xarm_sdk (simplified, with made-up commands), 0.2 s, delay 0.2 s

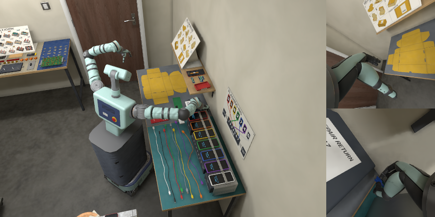R 546 -548 41, -1 -11 -99, 78 -62 6, 2, tips 15 28 90, 16 49 92, 5 37 53. L 436 190 407, 0 0 -100, -100 0 0, 81, tips 13 10 103, 18 -89 104, 3 -90 105. Base. Camera -762 -1047 1635, 54 39 -75, 56 -83 -3
right.set_servo_cartesian([546.0, -548.0, 41.0, 176.4, 5.3, 51.4])
right.set_gripper_position(24)
right.move_thumb(14.6, 28.0, 90.3)
right.move_index(15.8, 48.6, 92.0)
right.move_middle(5.2, 37.1, 53.0)
left.set_servo_cartesian([435.8, 189.7, 407.1, 179.9, 0.0, -89.9])
left.set_gripper_position(850)
left.move_thumb(12.7, 10.3, 103.3)
left.move_index(17.8, -89.0, 104.3)
left.move_middle(3.4, -89.5, 105.2)
base.move(0.0, 0.0, 0.0)

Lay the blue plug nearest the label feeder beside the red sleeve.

right.set_servo_cartesian([538.0, -540.4, 100.7, 168.2, 1.4, 61.3])
right.set_gripper_position(2)
right.move_thumb(16.5, 44.7, 80.8)
right.move_index(18.7, 32.7, 81.5)
right.move_middle(5.2, 37.3, 52.8)
left.set_servo_cartesian([435.5, 189.8, 407.1, 179.9, -0.1, -89.9])
base.move(-0.2, 0.1, 0.0)
